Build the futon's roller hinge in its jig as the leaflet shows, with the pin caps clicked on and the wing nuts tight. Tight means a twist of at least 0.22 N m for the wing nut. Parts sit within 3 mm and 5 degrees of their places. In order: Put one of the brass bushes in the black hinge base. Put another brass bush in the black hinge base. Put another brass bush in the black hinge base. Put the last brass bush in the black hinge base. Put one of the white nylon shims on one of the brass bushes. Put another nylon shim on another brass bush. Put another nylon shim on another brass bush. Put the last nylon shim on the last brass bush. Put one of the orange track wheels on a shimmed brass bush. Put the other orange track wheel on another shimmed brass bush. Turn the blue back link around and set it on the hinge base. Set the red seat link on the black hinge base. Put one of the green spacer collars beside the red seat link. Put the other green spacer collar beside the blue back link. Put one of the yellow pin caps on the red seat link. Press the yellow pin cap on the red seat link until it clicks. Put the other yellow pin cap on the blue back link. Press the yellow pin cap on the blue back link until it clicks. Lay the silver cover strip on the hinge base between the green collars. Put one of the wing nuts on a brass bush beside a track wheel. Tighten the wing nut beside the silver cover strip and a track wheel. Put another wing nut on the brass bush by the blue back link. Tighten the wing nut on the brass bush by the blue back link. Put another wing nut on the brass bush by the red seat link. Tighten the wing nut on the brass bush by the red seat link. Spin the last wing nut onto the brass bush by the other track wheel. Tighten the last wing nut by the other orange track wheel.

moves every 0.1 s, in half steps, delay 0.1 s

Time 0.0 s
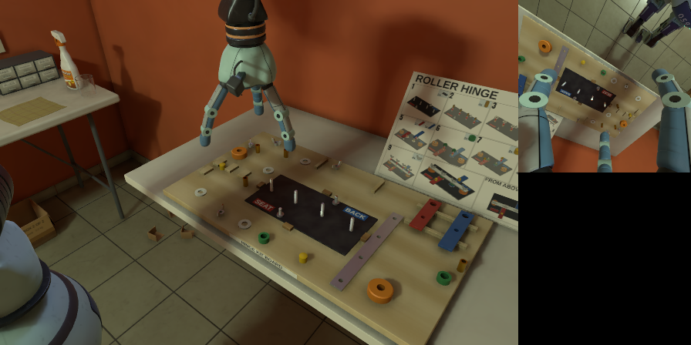C534 R493576399500600501422499563142t500418647i571541647m429541647e416488369

hold
B502498500
B506493500
B512486500
B518479500
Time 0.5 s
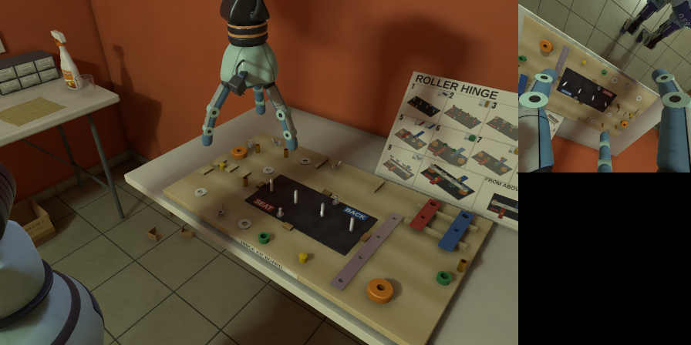C534 R495575399500600501422500563142t500418647i571541647m429541647e417488369

B523474500
B526470500
B528467500
B530466500
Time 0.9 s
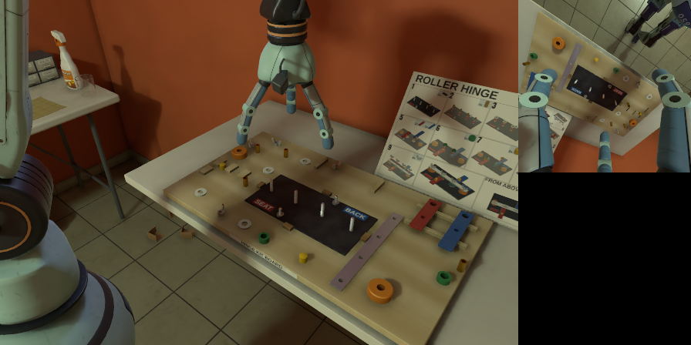C534 R513575400500600501422500563142t500418647i571541647m429541647e436488370

B529467499
B528468499
B525471500
B521476500
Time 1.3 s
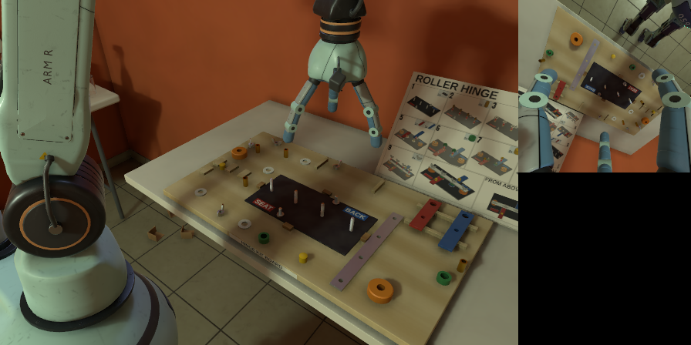C534 R530576400500600501423499563142t500418647i571541647m429541647e450488370

B516482500
B510488500
hold
hold
